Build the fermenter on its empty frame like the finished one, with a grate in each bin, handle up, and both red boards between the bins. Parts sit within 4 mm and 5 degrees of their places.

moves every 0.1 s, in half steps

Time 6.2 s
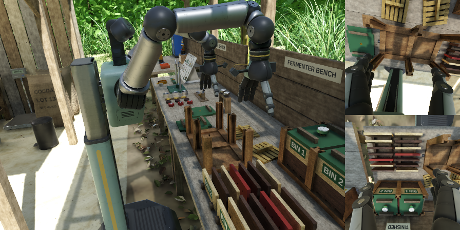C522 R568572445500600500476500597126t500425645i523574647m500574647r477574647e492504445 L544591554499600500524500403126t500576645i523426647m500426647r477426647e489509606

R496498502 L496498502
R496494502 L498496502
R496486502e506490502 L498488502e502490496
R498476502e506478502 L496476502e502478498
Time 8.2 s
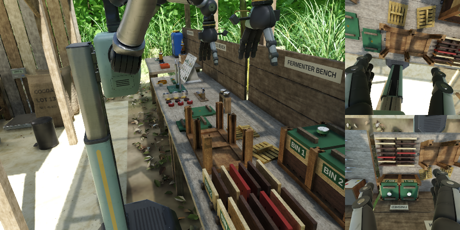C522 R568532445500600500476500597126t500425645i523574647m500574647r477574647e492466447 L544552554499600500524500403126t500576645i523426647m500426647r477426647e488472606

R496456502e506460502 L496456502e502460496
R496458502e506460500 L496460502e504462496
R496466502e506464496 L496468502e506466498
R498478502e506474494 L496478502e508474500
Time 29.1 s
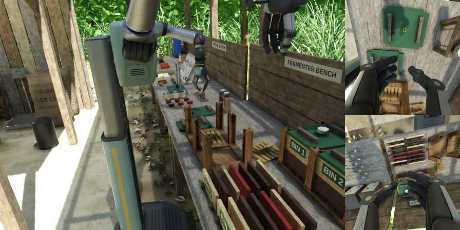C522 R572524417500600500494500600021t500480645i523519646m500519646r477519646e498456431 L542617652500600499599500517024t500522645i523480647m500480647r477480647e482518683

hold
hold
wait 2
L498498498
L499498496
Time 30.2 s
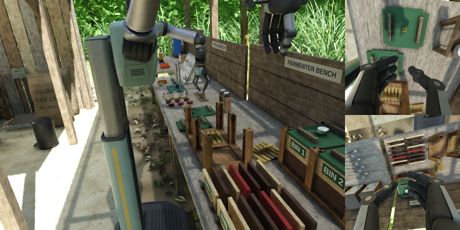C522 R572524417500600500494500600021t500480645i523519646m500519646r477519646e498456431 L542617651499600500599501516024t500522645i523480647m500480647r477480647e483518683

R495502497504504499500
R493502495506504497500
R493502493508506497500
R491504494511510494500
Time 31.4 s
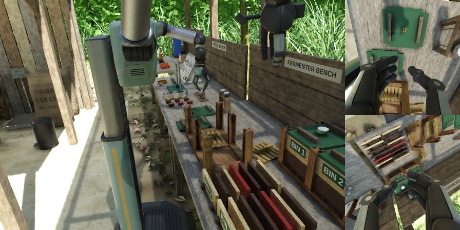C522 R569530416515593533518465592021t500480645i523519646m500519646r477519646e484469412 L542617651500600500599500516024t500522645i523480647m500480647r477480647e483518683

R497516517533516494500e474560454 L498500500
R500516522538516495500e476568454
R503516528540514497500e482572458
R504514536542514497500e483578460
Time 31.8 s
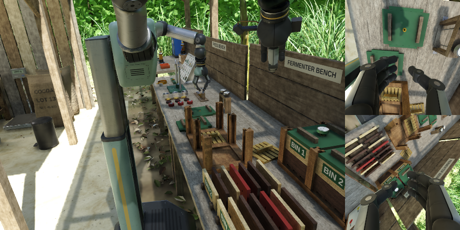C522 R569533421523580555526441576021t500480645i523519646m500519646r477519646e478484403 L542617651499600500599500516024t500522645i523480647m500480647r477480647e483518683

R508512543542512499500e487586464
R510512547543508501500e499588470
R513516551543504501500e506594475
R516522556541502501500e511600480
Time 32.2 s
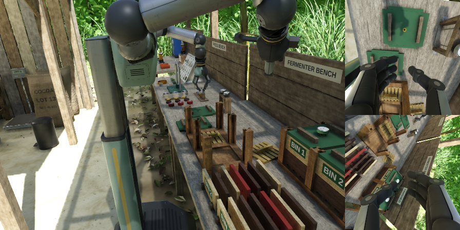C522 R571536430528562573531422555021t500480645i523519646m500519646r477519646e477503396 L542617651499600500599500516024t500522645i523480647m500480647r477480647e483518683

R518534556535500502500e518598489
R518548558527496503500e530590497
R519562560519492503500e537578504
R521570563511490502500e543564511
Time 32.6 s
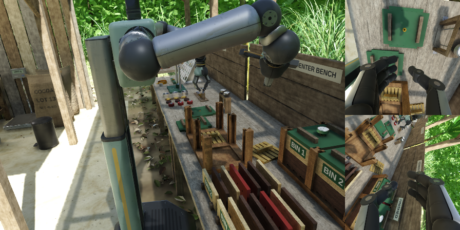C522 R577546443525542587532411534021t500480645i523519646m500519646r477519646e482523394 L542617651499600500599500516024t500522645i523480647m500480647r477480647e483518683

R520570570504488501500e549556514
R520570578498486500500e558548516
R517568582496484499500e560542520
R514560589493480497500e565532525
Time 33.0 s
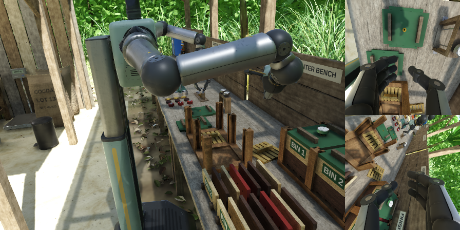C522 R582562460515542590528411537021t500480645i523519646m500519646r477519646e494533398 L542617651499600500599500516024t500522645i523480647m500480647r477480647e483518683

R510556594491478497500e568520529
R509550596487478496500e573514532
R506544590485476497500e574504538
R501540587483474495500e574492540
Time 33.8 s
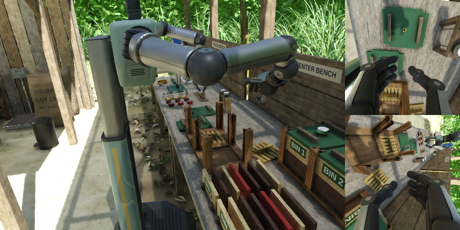C522 R585581494489561578506422562021t500480645i523519646m500519646r477519646e523531413 L542617651499600500599501516024t500522645i523480647m500480647r477480647e483518683

R498526535472476489500e555458547
R500522524471478487500e550452542
R502520514469480487500e544446543
R506516501469482487500e538446542
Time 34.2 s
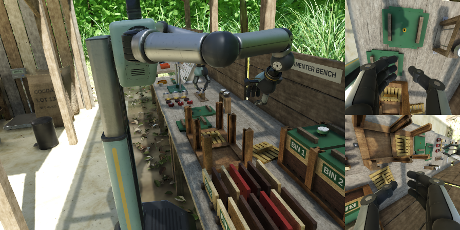C522 R585588501483579559486439578021t500480645i523519646m500519646r477519646e533521421 L542617651499600500599501516024t500522645i523480647m500480647r477480647e483518683

R508512490469484485500e529448539
R511508484471486485500e525448538 Le506490497
R512502478471486487500e521446537
R515498471474488488500e519450539
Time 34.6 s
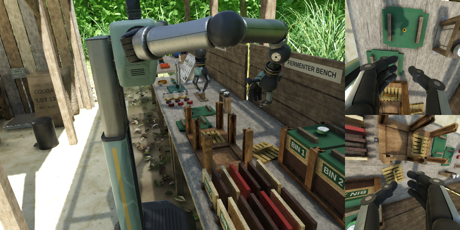C522 R588590498486591538471460587021t500480645i523519646m500519646r477519646e538509429 L542617651500600500599500516024t500522645i523480647m500480647r477480647e483517683

R517496469474490488500e515454536
R517492469476490488500e510458531
R514490467478492488500e507460527
R514488467480494489500e505462526
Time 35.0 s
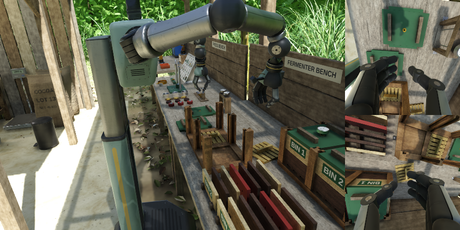C522 R592590492491597521463477590021t500480645i523519646m500519646r477519646e539500435 L542617651499600500599501516024t500522645i523480647m500480647r477480647e483517683

R513488469482496491500e505468526
R511490472485496495500e504476522
R508490478489496494500e503482516
R507490483491498495500e502486514
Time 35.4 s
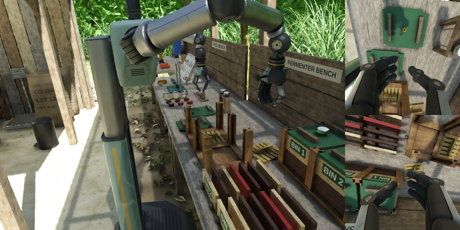C522 R595588485496600508458491590021t500480645i523519646m500519646r477519646e540494438 L542617651500600500599500516024t500522645i523480647m500480647r477480647e483517683

R504492487493500497500e502490512
R503494491
hold
hold
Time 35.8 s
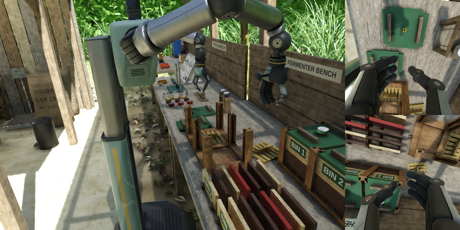C522 R596587483498600505458494591021t500480645i523519646m500519646r477519646e539492439 L542617651499600500599501516024t500522645i523480647m500480647r477480647e483517683

hold
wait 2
R497500494
hold
hold
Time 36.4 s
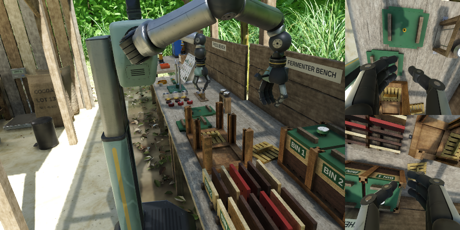C522 R596587483498600505458494591021t500480645i523519646m500519646r477519646e539492439 L542617651499600500599501516024t500522645i523480647m500480647r477480647e483517683

hold
R500508514t500496500i500504500m500504500r500504500
R506518533t500495500i500505500m500505500r500505500
R514530554t500495500
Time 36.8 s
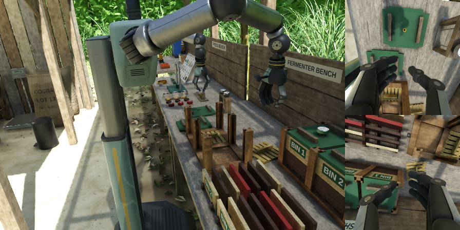C522 R598590487498600505458494591027t500477645i523522646m500522646r477522646e541494441 L542617651500600500599500516024t500522645i523480647m500480647r477480647e483517683

R517538570500498498500
R519546582
R519548586
R519558584e536538587
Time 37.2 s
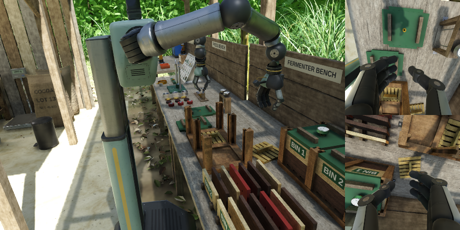C522 R603600506498600505457495590031t500475645i523523646m500523646r477523646e549500455 L542617651499600500599501516024t500522645i523480647m500480647r477480647e483517683

R518566576
R512578559
R510590543
R507598529
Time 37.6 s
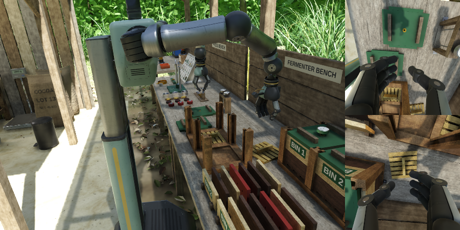C522 R606619518497600504457495590031t500474645i523524646m500524646r477524646e555512471 L542617652499600500599501516024t500522645i523480647m500480647r477480647e483517683

R504598522
R501600518
R503598516
R502592510
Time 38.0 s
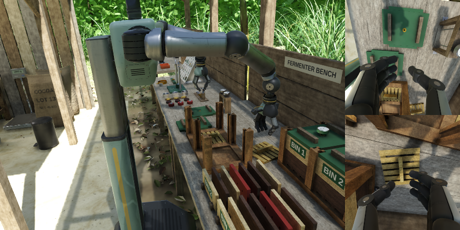C522 R607641522497600504458495590031t500474645i523524646m500524646r477524646e556528481 L542617651500600500599500516024t500522645i523480647m500480647r477480647e483517683

R499582504
R498562500
R498540498
R497518496
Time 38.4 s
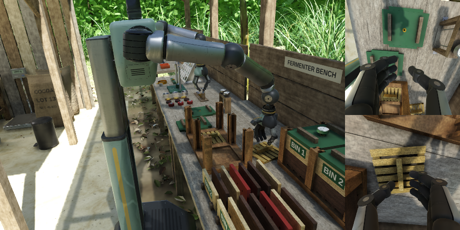C522 R607653523498600505458495590031t500474645i523524646m500524646r477524646e554539487 L542617651499600500599501516024t500522645i523480647m500480647r477480647e483517683

R497506496
hold
hold
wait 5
R495508493
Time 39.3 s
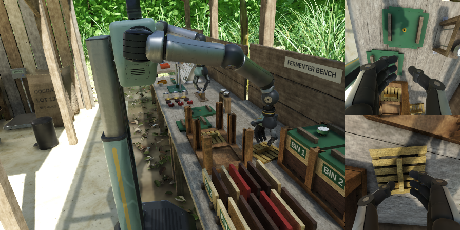C522 R607654523498600505458495590031t500474645i523524646m500524646r477524646e554540487 L542617651499600500599501516024t500522645i523480647m500480647r477480647e483517683

R494518491e493528505
R494526491502502500500e491536506
R495526493e490532510
R497522496
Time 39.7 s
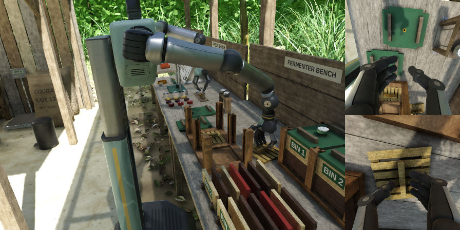C522 R607659521498600505458494591031t500474645i523524646m500524646r477524646e552545487 L542617651500600500599500516024t500522645i523480647m500480647r477480647e483517683

R496518499t500502500i500499500m500499500r500499500
R498510498t500505500i500495500m500495500r500495500
R496504499
Rt500505500i500495500m500495500r500495500
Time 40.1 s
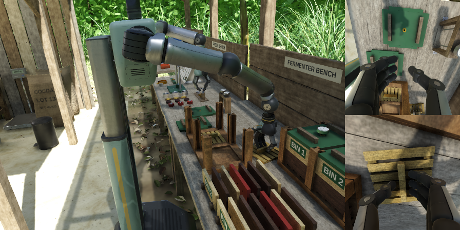C522 R607662521498600505458494591025t500478645i523520646m500520646r477520646e551548489 L542617652499600500599501516024t500522645i523480647m500480647r477480647e483517683

Rt500505500i500495500m500495500r500495500
R497498496t500505500i500495500m500495500r500495500
Rt500505500i500495500m500495500r500495500
Rt500505500i500495500m500495500r500495500
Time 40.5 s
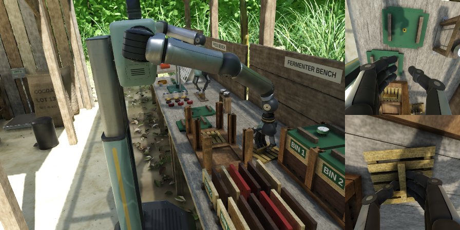C522 R607662521498600505458494591015t500483645i523515647m500515647r477515647e551548489 L542617651499600500599501516024t500522645i523480647m500480647r477480647e483517683

Rt500505500i500495500m500495500r500495500
Rt500499500i500495500m500495500r500495500
Rt500506498i500497499m500497499r500497499
Rt500518491i500492496m500492496r500492496
Rt500530483i500487493m500487493r500487493
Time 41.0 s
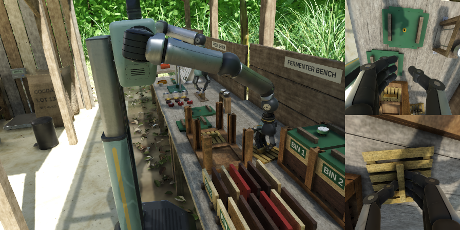C522 R607662521498600505458494591010t500484645i523512647m500512647r477512647e551548489 L542617651499600500599500516024t500522645i523480647m500480647r477480647e483517683

Rt500531482i500485493m500485493r500485493
hold
hold
R498478498
R497458496i500484493
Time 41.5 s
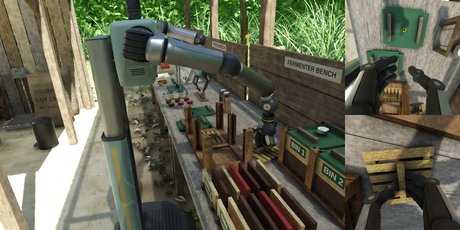C522 R607661521498600505458494591008t500486644i523512646m500512646r477512646e552547488 L542617651499600500599501516024t500522645i523480647m500480647r477480647e483517683

R497432496
R495414497
R495400497
R495396497
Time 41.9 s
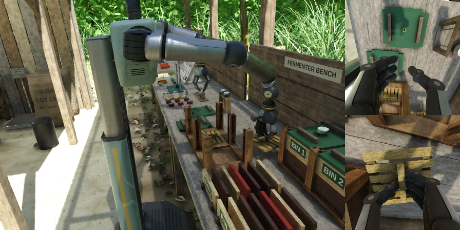C522 R607644521499600505458495591008t500486644i523512646m500512646r477512646e555535479 L542617651499600500599501516024t500522645i523480647m500480647r477480647e483517683

R497392496
R497394496e503430483
R498392498
R495394497
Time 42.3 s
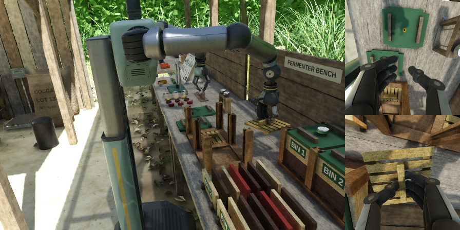C522 R607620521499600505458495591008t500486644i523512646m500512646r477512646e555519472 L542617651499600500599501516024t500522645i523480647m500480647r477480647e483517683

R489402498
R479416496500502500500
R456444494500506500500
R435472491500510502500e489470461
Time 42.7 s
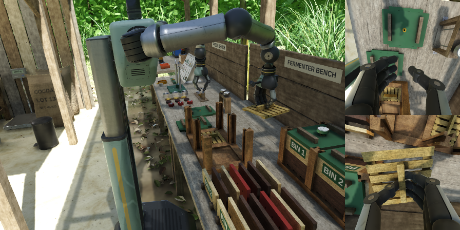C522 R602603521499600505460495592008t500486644i523512646m500512646r477512646e554509466 L542617652499600500599501516024t500522645i523480647m500480647r477480647e483517683

R415492489500514502500e486472454
R400502487498516502500
R392508489500514500500
R392510489500514500500
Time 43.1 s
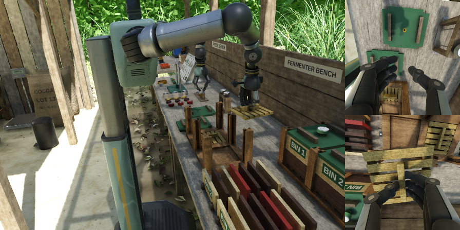C522 R582603519499600505470495595008t500486644i523512646m500512646r477512646e550506454 L542617651499600500599501516024t500522645i523480647m500480647r477480647e483517683

R392514489500514502500
R397516490500512502500e491508473
R403518489500510502500
R413516491500508502500t500528484m500484493r500484493
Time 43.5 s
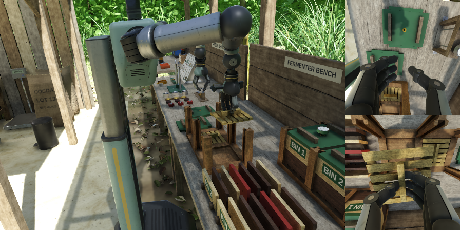C522 R560607517500600505479495598008t500486644i523512646m500512646r477512646e548508447 L542617651499600500599501516024t500522645i523480647m500480647r477480647e483517683

R436514493500508500500
R460510495500506500500
R479506496500504502500
R491502497
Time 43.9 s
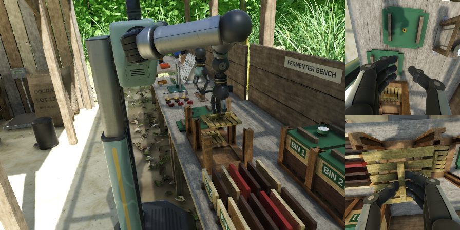C522 R550609517500600505483495598008t500486644i523512646m500512646r477512646e548511445 L542617651499600500599501516024t500522645i523480647m500480647r477480647e483517683

hold
hold
hold
R497510494502502500500
